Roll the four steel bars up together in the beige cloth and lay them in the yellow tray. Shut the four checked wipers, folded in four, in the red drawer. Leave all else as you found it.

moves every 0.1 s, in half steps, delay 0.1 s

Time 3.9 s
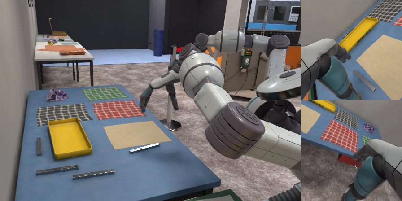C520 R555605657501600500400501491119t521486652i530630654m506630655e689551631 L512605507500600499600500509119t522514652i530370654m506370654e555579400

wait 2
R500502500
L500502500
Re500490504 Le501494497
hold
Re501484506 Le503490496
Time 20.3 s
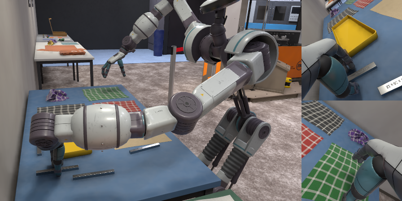C520 R441620702501600500407501463119t521486652i530630654m506630655e543485720 L418648455498600505531505405040t522472653i530412654m506411654e529590453

hold
hold
L499508498t500496500i500503500m500503500
L499506498t500495500i500504500m500505500
L500506500t500495500i500504500
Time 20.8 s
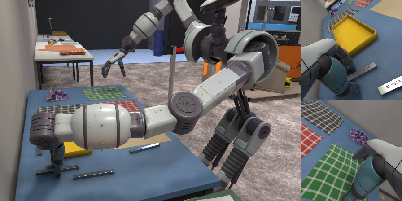C520 R441620702501600500407501463119t521486652i530630654m506630655e543485720 L418648455499600505531505405035t522470654i530414654m506414654e529589453

Lt499494499i500504500m500505500
Li500504500m500505500
Lt500495500i500504500m500505500
Li500504500m500505500
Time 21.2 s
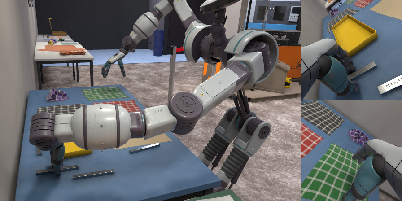C520 R441620702501600500407501463119t521486652i530630654m506630655e543485720 L418648455498600505531505405026t521466653i530419654m506420654e529589453

Lt500496500i500504500m500505500
Lt500494500i500504500m500505500
Lt500494500i500504500m500501500
Lt500494500i500504500m500499500
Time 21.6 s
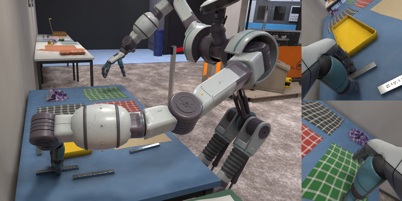C520 R441620702501600500407501463119t521486652i530630654m506630655e543485720 L418648455498600505531505405018t521462654i530424654m506425655e529589453

Lt500494500i500505500
Lt500494499i499500500
Lt500494498i500503499m500502499
Lt502483494i499511496m500506498
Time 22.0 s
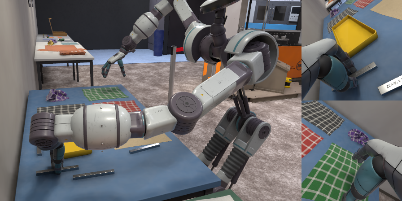C520 R441620702501600500407501463119t521486652i530630654m506630655e543485720 L418648455498600505531505405013t521458654i530425655m506424654e529589453

Lt503473489i500519493m500510496
Lt504469488i499521492m500510496
hold
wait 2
L500500500
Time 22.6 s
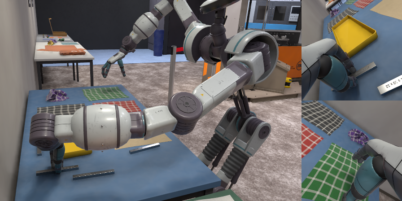C520 R441620702501600500407501463119t521486652i530630654m506630655e543485720 L418648455498600506531506405009t521456653i529427654m505426654e529590453

L500496500
L498492501
L498488501
L500490500t503474489
